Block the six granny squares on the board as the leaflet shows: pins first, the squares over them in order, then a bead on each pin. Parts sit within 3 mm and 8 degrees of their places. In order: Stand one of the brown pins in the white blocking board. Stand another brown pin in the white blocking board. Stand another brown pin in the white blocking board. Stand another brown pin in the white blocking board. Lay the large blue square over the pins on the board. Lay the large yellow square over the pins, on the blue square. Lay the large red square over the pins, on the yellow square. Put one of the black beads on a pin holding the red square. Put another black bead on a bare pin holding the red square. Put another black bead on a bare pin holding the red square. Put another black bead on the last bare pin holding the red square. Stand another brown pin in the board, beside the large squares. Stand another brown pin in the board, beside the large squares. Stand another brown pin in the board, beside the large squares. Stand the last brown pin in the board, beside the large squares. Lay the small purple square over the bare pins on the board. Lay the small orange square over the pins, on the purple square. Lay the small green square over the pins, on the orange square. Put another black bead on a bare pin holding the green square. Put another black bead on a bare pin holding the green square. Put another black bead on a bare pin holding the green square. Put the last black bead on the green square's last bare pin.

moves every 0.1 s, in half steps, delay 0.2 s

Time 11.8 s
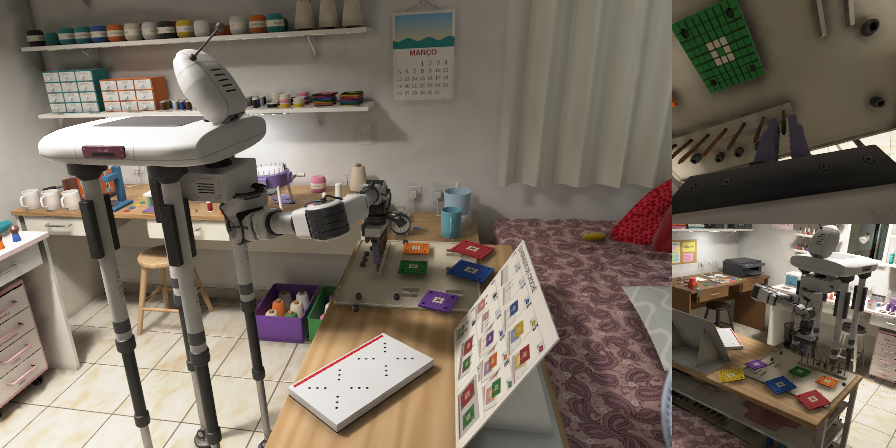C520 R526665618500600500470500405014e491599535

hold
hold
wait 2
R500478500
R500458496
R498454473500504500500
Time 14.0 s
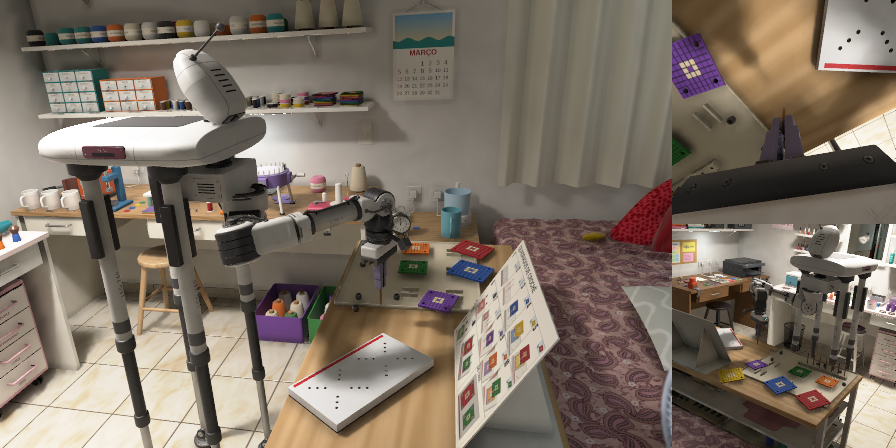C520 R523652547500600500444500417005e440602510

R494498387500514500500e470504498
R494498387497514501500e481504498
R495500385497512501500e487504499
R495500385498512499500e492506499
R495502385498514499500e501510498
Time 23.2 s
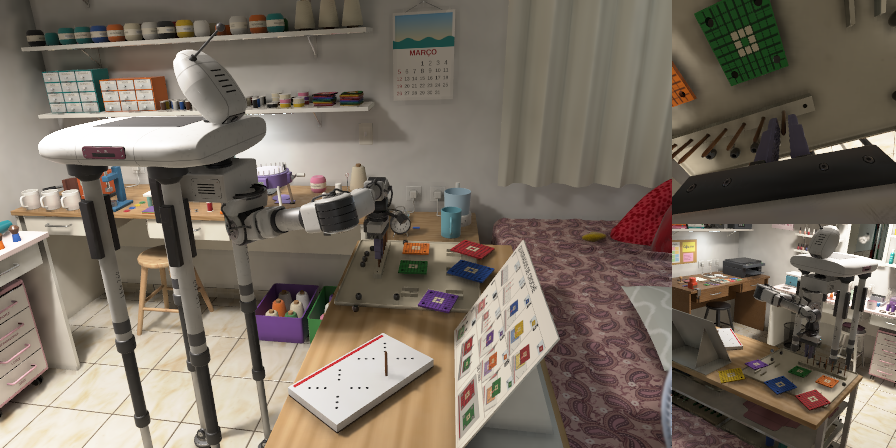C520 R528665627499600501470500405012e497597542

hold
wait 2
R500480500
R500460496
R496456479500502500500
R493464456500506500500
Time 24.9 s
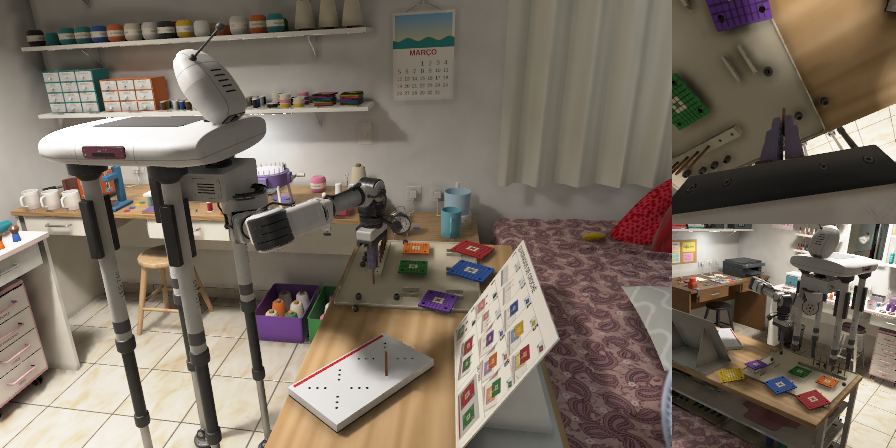C520 R520654581500600501452501412005e460596516

R481498392500514500500e416512484
R482498390498514499500e422512489
R482500390497514501500e430512492
R481500392499514502500e437514495
R481500392499514502500e440508498
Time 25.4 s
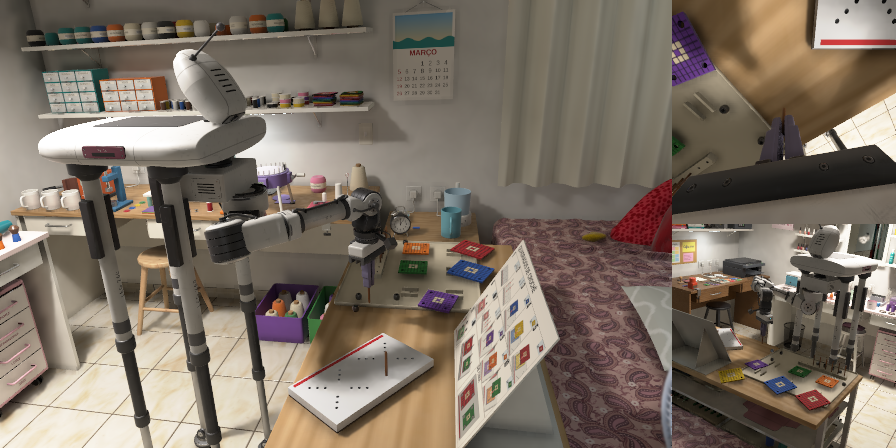C520 R515653552500600500441500419005e436600510

R479500391498514499500e447508501
R479500391498514499500e455506503
R481502392498512499500
R483504393497512501500
R483508397499512502500
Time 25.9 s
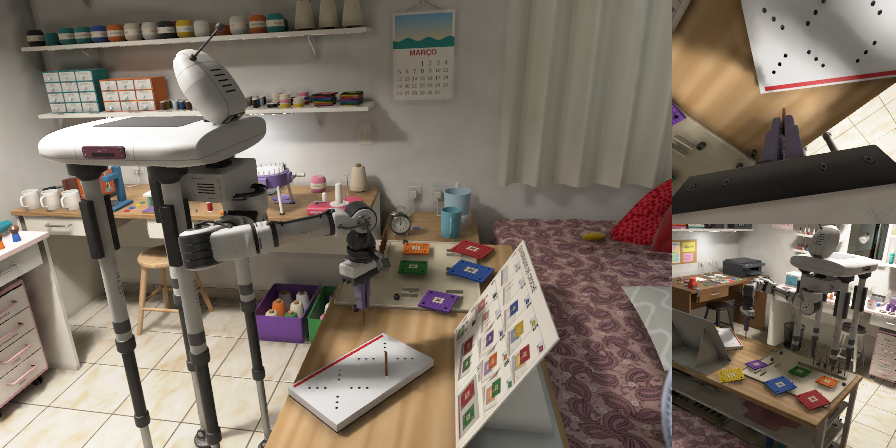C520 R510653523500600500432500427005e421602509

R484512415500512500500e487506501
R488514441498508499500
R495508470
hold
hold
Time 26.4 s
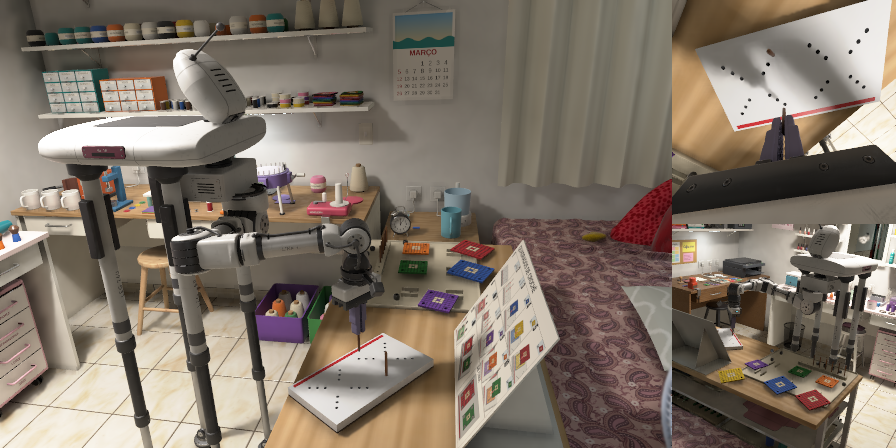C520 R506656501500600500425500434005e416605510

hold
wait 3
R498510504503500499500
R498520506
R497522503
R499518502
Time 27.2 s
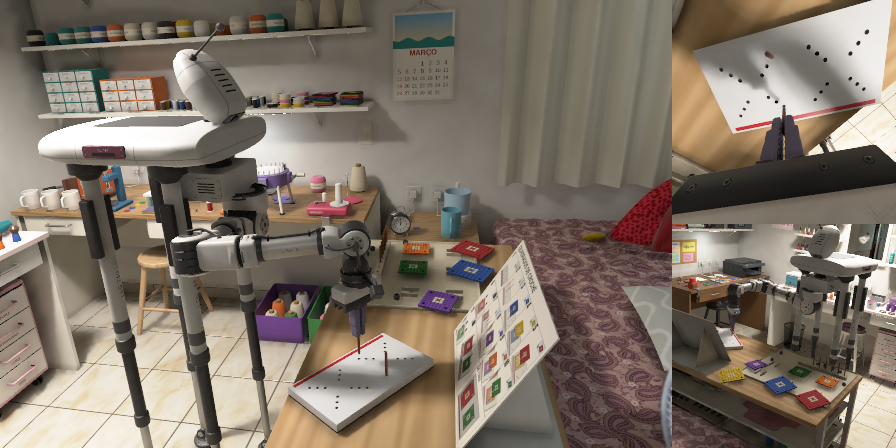C520 R506657502500600500425500433005e416606509

R499518502
R499520502
R500520500
R500520500
R500512500
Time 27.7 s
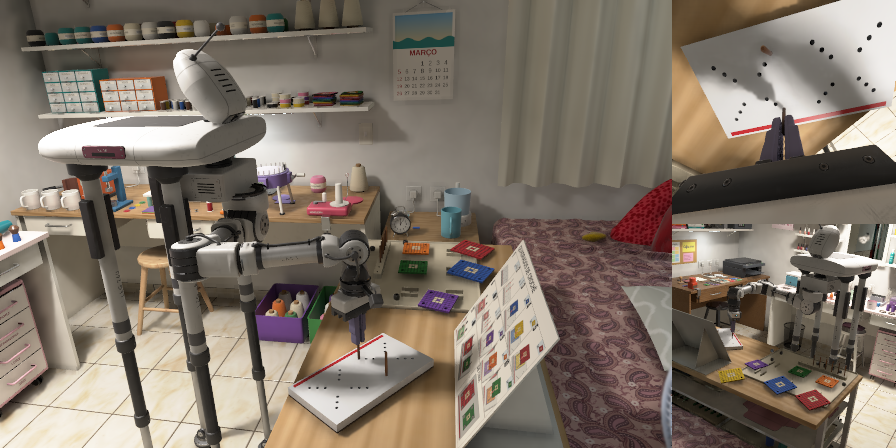C520 R506663502500600501425501433005e415609509

hold
R500500500
hold
R500500500500500500515
hold
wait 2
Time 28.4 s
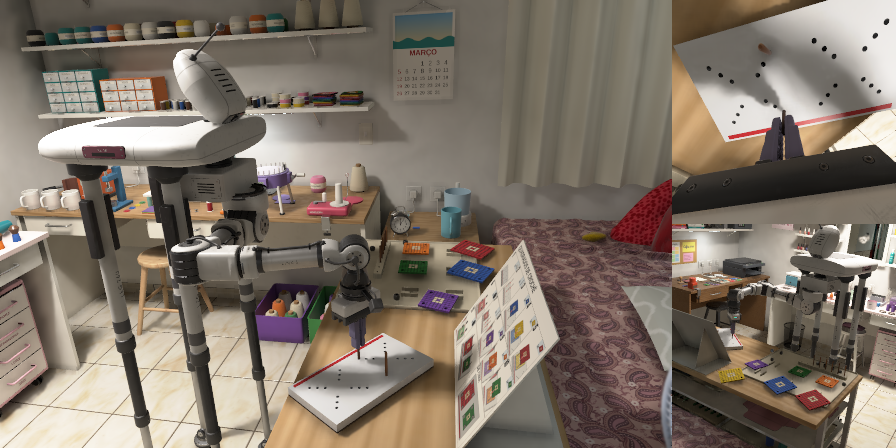C520 R506665502500600501425501433005e415611509

hold
hold
hold
hold
R500476500
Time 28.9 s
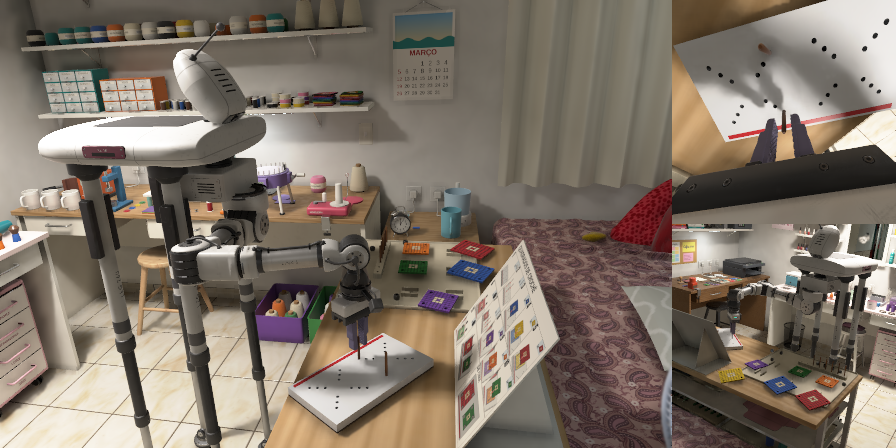C520 R506665502500600501425501433020e415611509

R500452504e503472503
R506442533500496500500e505464504
R513450566500492500504e514466504
R519464593500490500500e519476502
R520478606502488501500e526482500
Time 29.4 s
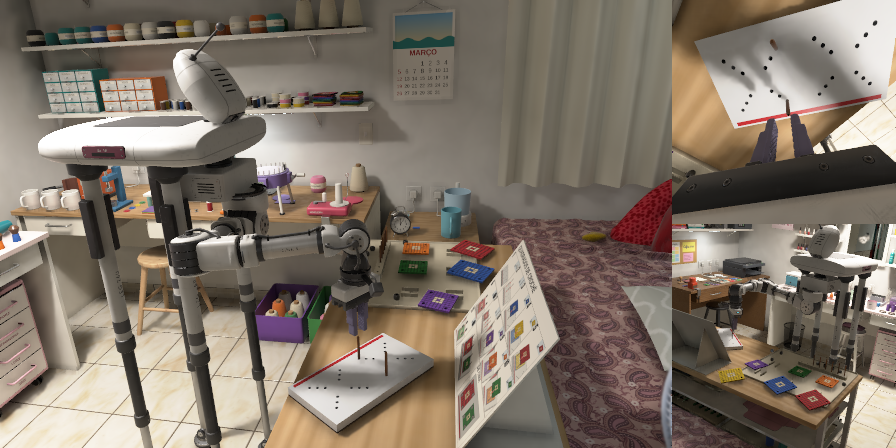C520 R507655506501600500427501432020e416606509

R520486611502488501500e533486499
R521490613500488500500e538484499
R521492613500486500500e548486499
R521494613503486499500e556484502
R521496613503486499500
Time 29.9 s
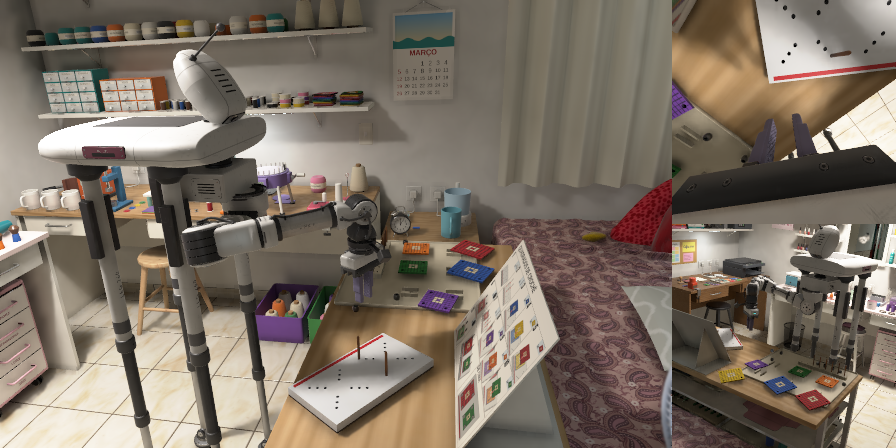C520 R512650535500600500434500425024e423601510

R521498613502486501500
R521498613500486500500
R521498613500488500500e584480516
R521500613503488499500e586478524
R521500613503486499500e591480530
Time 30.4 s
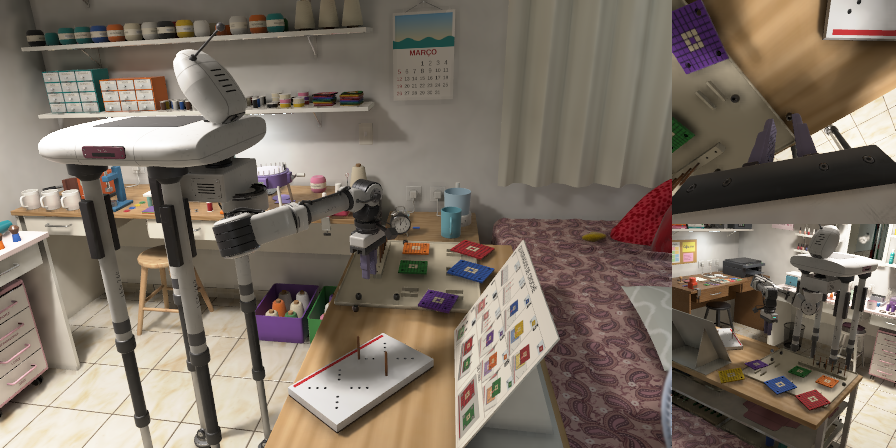C520 R517649565500600500444500417024e441597511

R521500613502486501500e596486535
R521500613500486500500e599482544
R521502613501488498500e597484552
R521502613501488498500e598494557
R522502612502486501500e603522559
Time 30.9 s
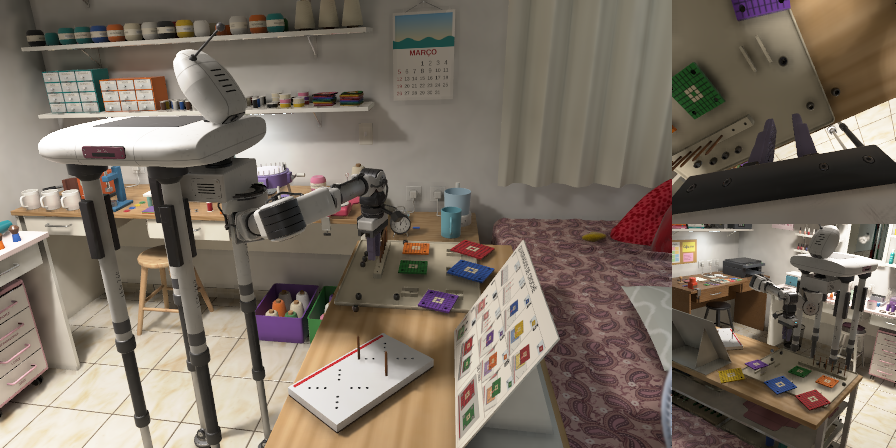C520 R522650595500600500455500411024e466591520

R522504612502486501500e601524569
R521508613501486498500
R519508608501488498500
R516512590501490498500
R513514562500492500500
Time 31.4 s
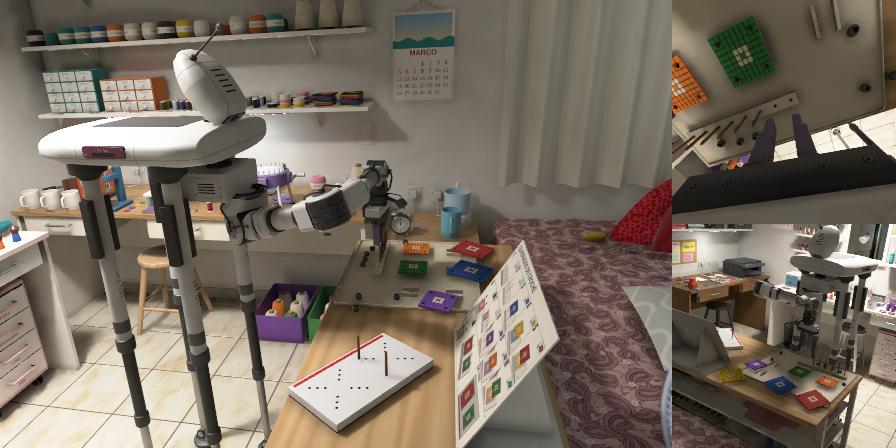C520 R527651625500600501466501406024e492593538

R506510533
hold
hold
hold
hold
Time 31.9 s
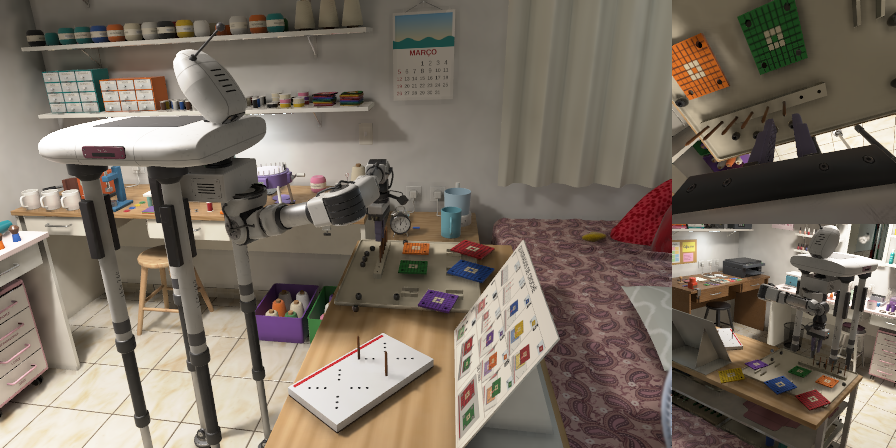C520 R529653636500600500470500405024e502594549

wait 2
R500518500500500500490e500500500
R500536500
R500542500
R500540500
R500534500
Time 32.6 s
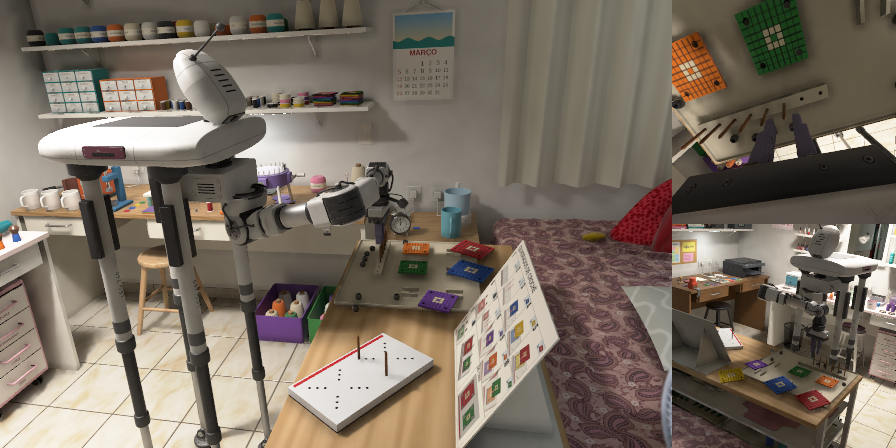C520 R529657636500600500470500405024e502595549

R500528500
R500518500
hold
R500500500
R500498500500500500486
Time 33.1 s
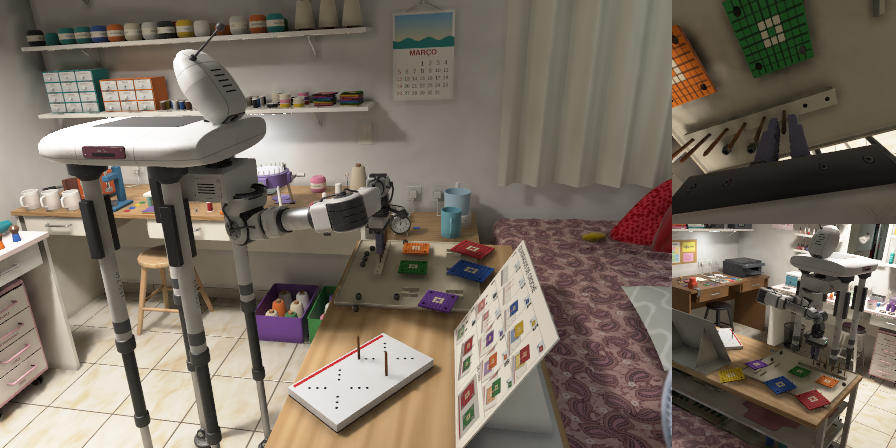C520 R529665636500600501470500405014e503600549

hold
hold
hold
hold
hold
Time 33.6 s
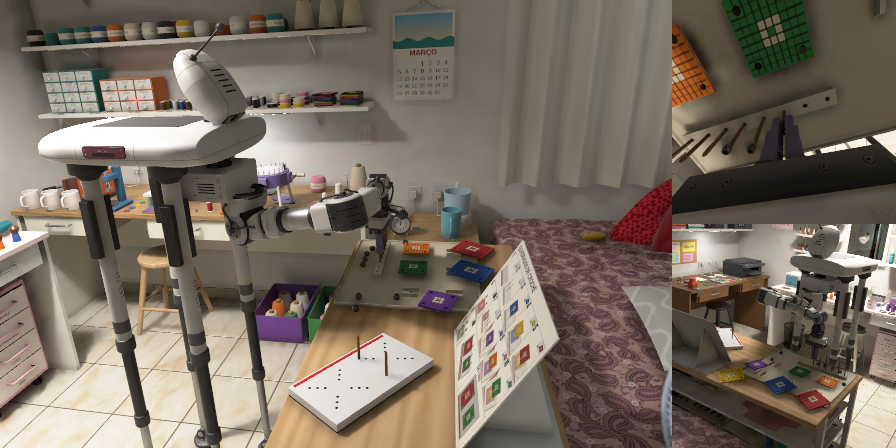C520 R529665636500600501470501405005e503600549

R500480500
R502460496
R504454480500502500500e482474486
R508462456500504500500
R512474427500508500500
R513486403500510500500
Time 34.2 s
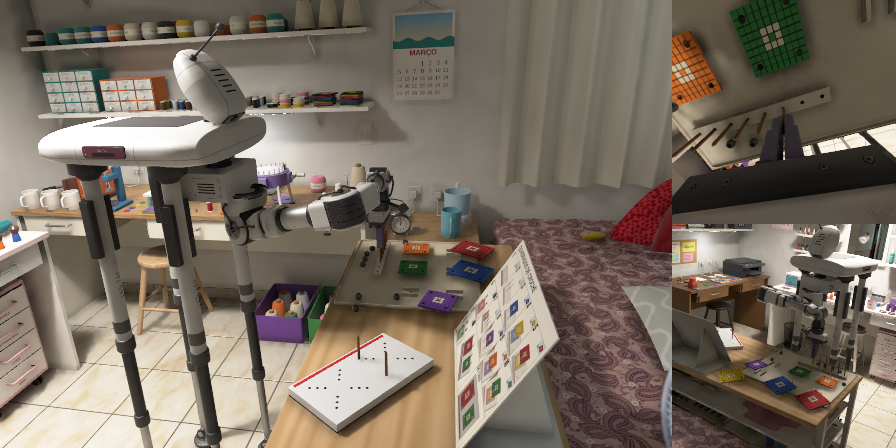C520 R530658635500600501470501405005e502596548

R516494392500512500500e437502434
R517496390497512501500
R516496392497512501500
R518496392500512500500
R518498392500512500500e438506456
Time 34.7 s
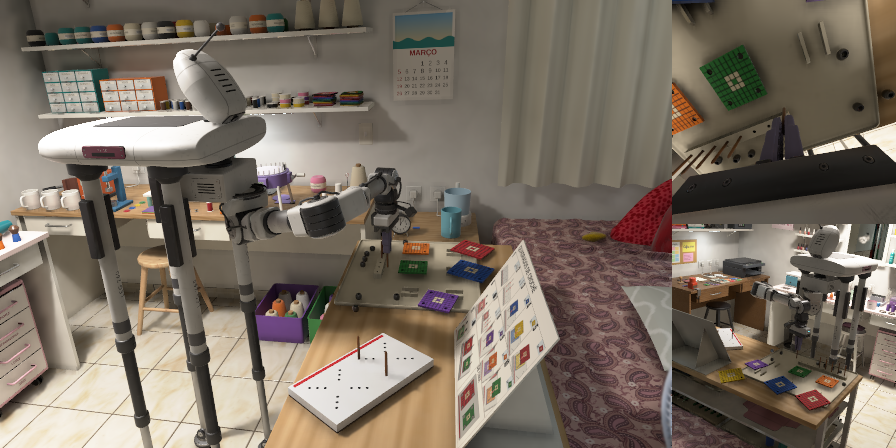C520 R534654610500600501461501408005e487596532

R516498392498512499500e438502461
R514498391498512499500e442504467
R512498390500512500500e445508470
R510500391499512502500e450508474
R510498391497514501500e453506478
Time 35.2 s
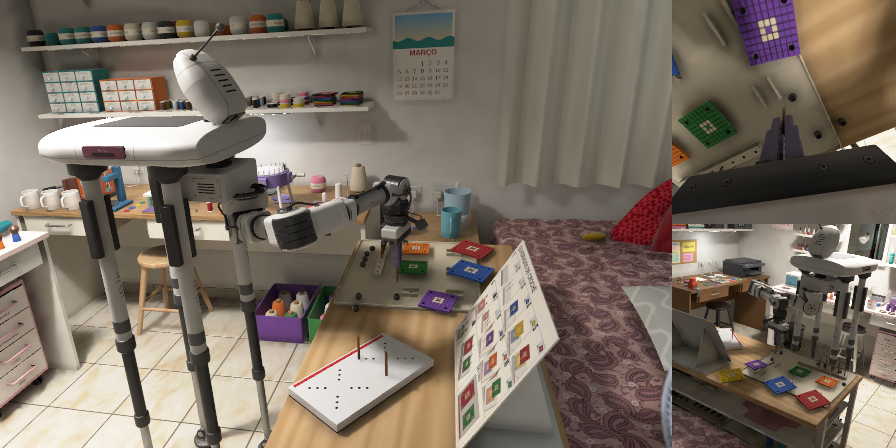C520 R538654582500600501451501413005e471598520

R507498392498514499500e456506481
R503498390498512499500e457504484
R501498390498512499500e461506485
R499498391500512500500e464508487
R494498391500514500500e465504490
